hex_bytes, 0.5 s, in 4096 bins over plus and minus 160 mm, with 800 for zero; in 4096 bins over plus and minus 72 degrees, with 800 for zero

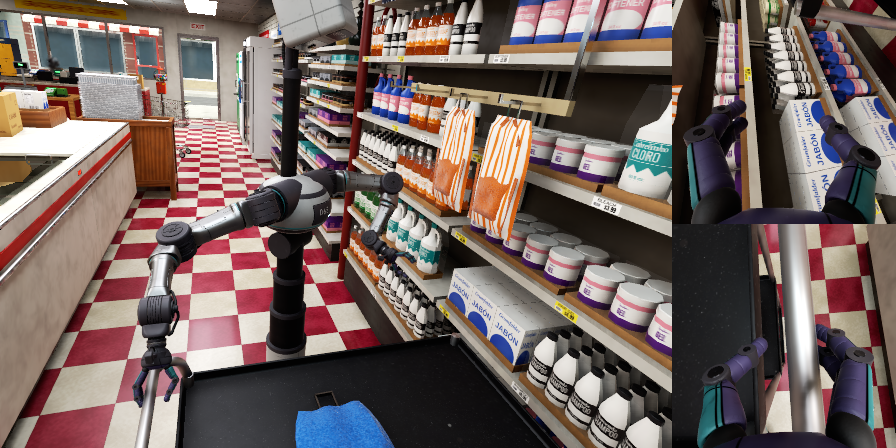R -306 636 578, 18 80 -58, -96 0 -30, 31, tips 0 -19 96, 8 26 98, -8 21 97. L 299 600 1149, 73 26 -63, -20 97 17, 56, tips 0 34 95, 8 -33 96, -8 -33 97. Camera 1560, 3 37 93, 100 -8 0

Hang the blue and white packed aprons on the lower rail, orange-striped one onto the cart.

7FF3DF80C800800800C118008008008007AD7EE8007EE7FD8028028008007FF800537800800800800800800800800800
